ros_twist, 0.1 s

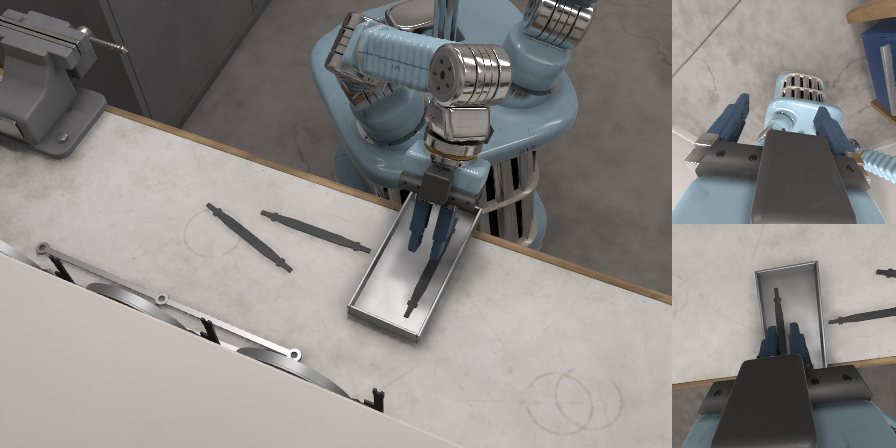R 596 -331 957, 36 -35 -86, -71 -71 0, 18. L 425 203 960, 0 0 -100, 0 -100 0, 94. Camera 1062 -578 1818, -52 15 -84, 35 94 -5

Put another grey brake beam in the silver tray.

right_twist: {linear: {x: -0.066, y: -0.106, z: 0.003}, angular: {x: 0.02, y: -0.01, z: 0.71}}
right_gripper: {position: 0.033}
left_twist: {linear: {x: -0.001, y: 0.002, z: 0.000}, angular: {x: 0.00, y: 0.00, z: 0.00}}
left_gripper: {position: 0.094}
